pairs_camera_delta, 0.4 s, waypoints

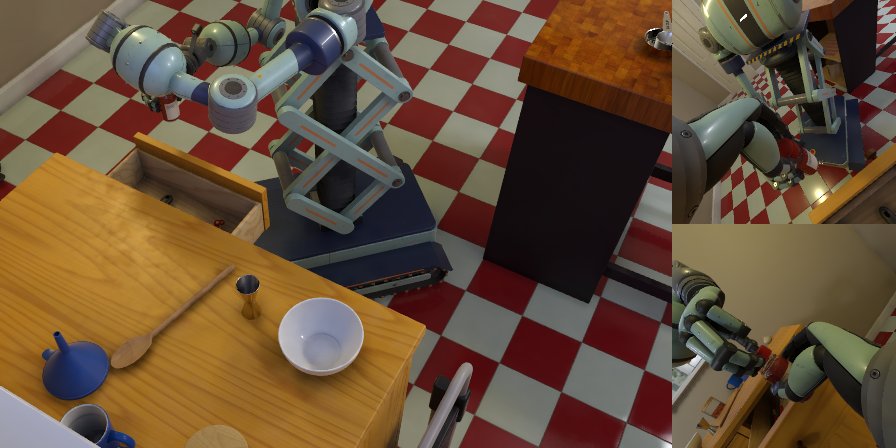R -398 -296 1753, 26 75 -61, -96 18 -20, 35, tips 15 21 124, 20 71 125, 4 71 125, -13 71 122. L -393 -324 1713, 0 64 77, -64 59 -49, 30, tips 15 -22 124, 24 -65 126, 6 -68 125, -10 -43 56. Camera 2081, 0 -64 -77

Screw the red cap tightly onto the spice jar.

R: position x=+1 y=+0 z=-1 rotation rx=+0.0 ry=-0.2 rz=-0.2 grip=-15 thumb thumb_x=+3 thumb_y=+40 thumb_z=-16 index index_x=+0 index_y=-20 index_z=-6 middle middle_x=+1 middle_y=-15 middle_z=-5 ring ring_x=+1 ring_y=-6 ring_z=-2 | L: position x=-1 y=+0 z=+2 rotation rx=+0.0 ry=+30.7 rz=+36.8 grip=-15 thumb thumb_x=+3 thumb_y=-40 thumb_z=-15 index index_x=-3 index_y=+19 index_z=-6 middle middle_x=+0 middle_y=+20 middle_z=-8 ring ring_x=+0 ring_y=+0 ring_z=-1
